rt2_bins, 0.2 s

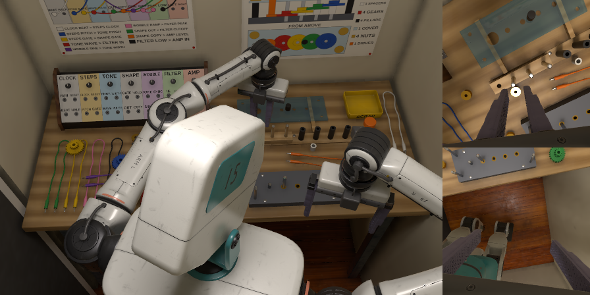R 280 -220 269, 0 0 -100, 0 -100 0, 128. L 608 36 117, -1 -1 -100, 0 -100 1, 28. Base. Camera -210 -135 1178, 54 20 -82, 30 -95 -3

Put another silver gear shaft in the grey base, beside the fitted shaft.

0 128 128 128 128 128 128 0 132 131 121 128 128 128 198 128 128 128
